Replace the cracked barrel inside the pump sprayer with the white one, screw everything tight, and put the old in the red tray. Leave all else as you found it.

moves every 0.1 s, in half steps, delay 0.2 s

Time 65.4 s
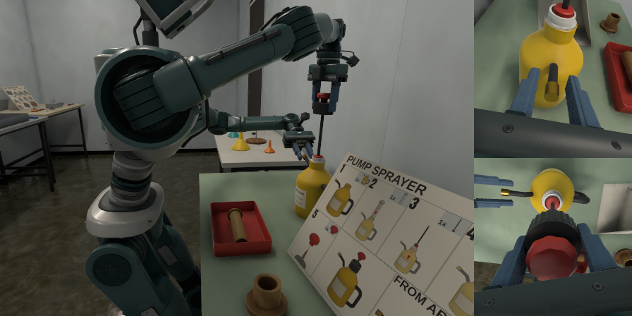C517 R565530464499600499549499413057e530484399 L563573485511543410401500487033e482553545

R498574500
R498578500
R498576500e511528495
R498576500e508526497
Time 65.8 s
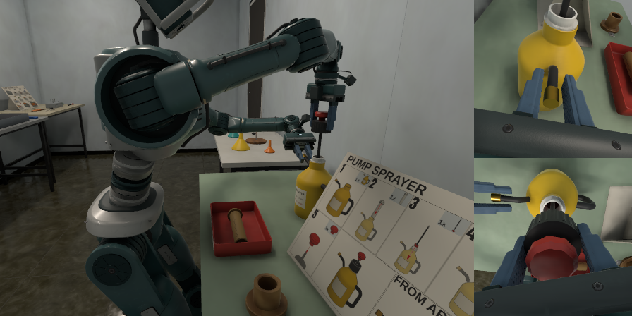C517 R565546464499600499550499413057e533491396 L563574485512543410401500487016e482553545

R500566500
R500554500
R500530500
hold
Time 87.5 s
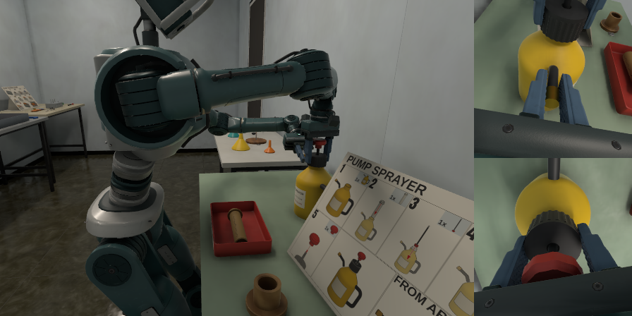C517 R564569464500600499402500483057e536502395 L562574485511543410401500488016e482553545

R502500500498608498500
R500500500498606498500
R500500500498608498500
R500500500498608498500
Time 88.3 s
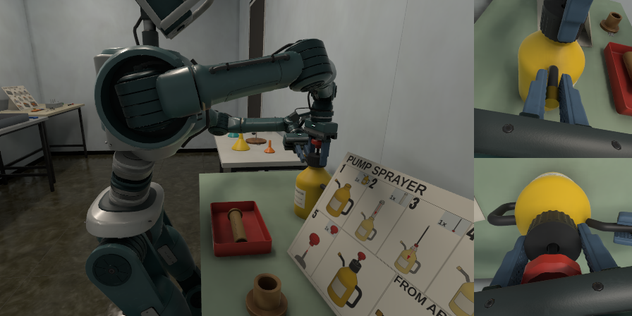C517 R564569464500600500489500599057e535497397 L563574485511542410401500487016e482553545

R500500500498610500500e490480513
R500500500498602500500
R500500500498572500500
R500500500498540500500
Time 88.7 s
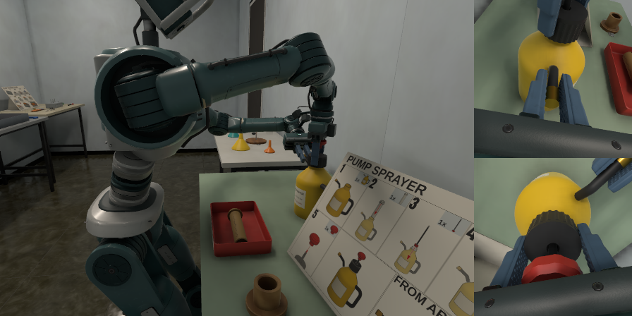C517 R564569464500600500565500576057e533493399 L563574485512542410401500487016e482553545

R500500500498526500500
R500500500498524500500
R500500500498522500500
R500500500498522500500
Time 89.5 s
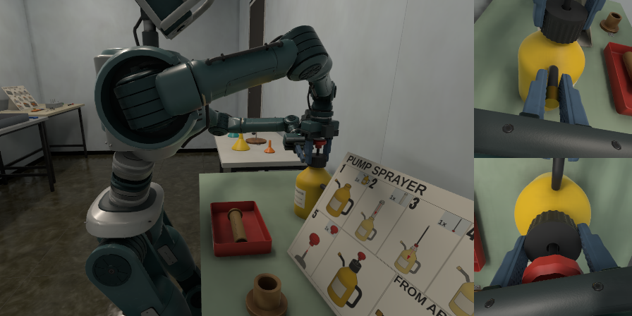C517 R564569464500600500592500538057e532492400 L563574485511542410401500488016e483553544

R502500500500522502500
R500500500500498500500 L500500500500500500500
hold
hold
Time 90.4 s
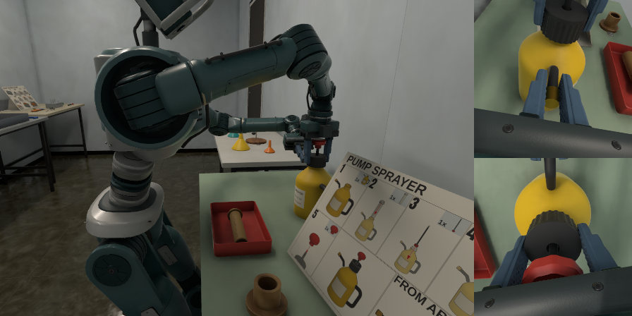C517 R564569464501600499595500530057e532491400 L562574485511542410401500488016e483553545

R500500500
R500494500500500500512 L499496504500502500512
R500470500 L498480526
R500442500 L495460550
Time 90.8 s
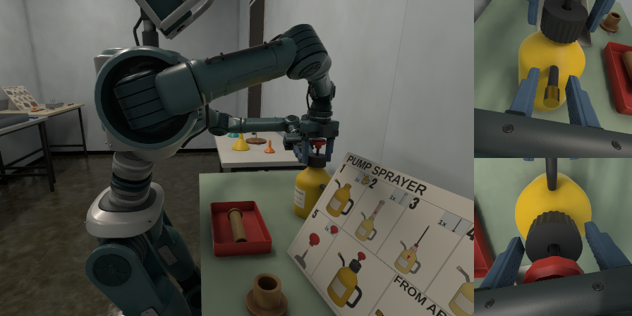C517 R564569464501600499595500531073e532491400 L562574485511542410401500488033e483553544

R498422500 L485444565
R499412496 L476438573500500500505
R492412483 L463432578
R485416464 L451430576
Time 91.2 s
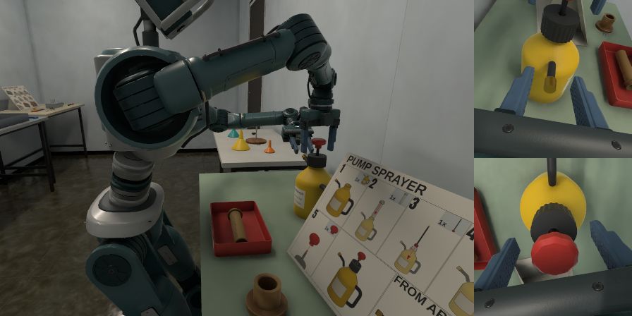C517 R564558464501600499595499531085e531486399 L561566494510542410401500489045e481549548

R476420440 L451440564
R470430425 L463456545
R475448432 L483476524
R481462449
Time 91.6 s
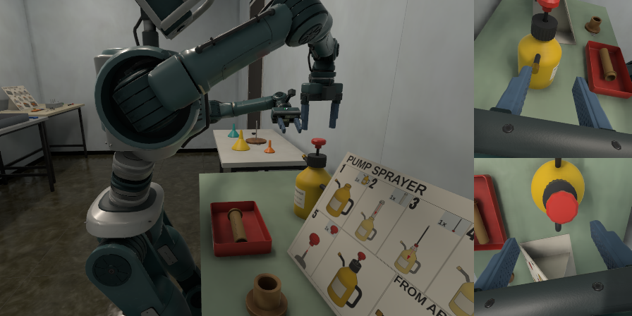C517 R560537454501600500595499531085e527472385 L550550511511542410401500488050e471540557

R489482476
R497494494
hold
hold
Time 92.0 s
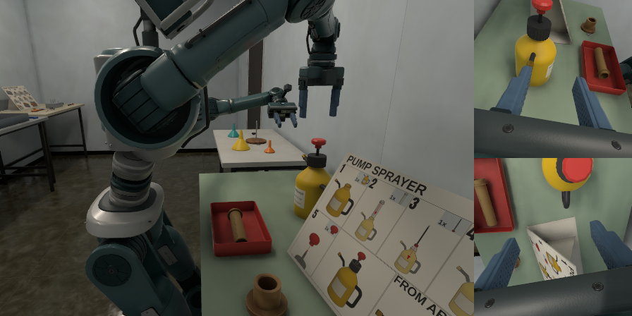C517 R557530445501600499595499531085e525468377 L549548513510542410401500489050e470540558

R500502500
hold
hold
hold
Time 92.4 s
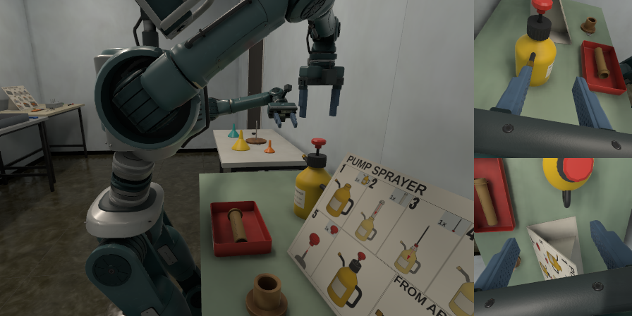C517 R557530445501600499595500531085e525468377 L549548513510542410401500489050e470540558

hold
hold
hold
hold
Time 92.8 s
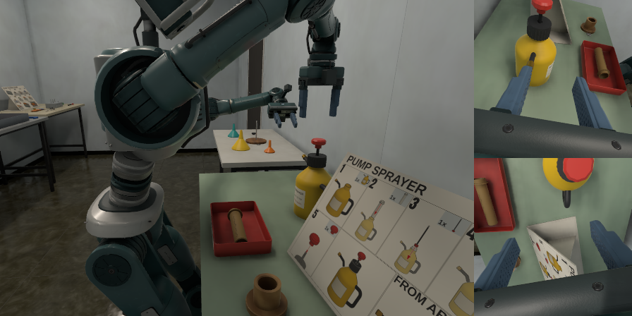C517 R557531445501600499595500531085e525468377 L549548513510542410401500489050e470540558

done
